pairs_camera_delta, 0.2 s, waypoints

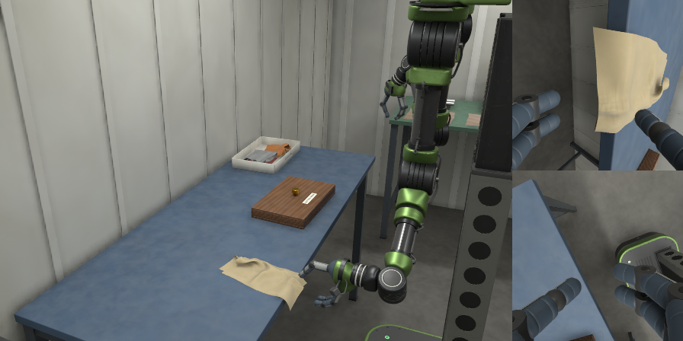R 594 -241 2066, 2 93 37, 74 23 -63, 30, tips 0 -24 146, 12 23 147, -12 23 147. L 159 332 1350, -67 43 60, -55 -84 -1, 69, tips 0 44 145, 12 -43 147, -12 -43 147. Base. Camera 1690, -1 -93 -38

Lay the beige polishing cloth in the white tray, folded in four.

R: position x=+0 y=+0 z=+0 grip=+1 thumb thumb_x=+0 thumb_y=+0 thumb_z=+0 index index_x=+0 index_y=+0 index_z=+0 middle middle_x=+0 middle_y=+0 middle_z=+0 | L: position x=-18 y=+3 z=+12 grip=+1 thumb thumb_x=+0 thumb_y=+0 thumb_z=+0 index index_x=+0 index_y=-1 index_z=+0 middle middle_x=+0 middle_y=+0 middle_z=+0 | base forward=+0 left=+0 turn_left=+0.0
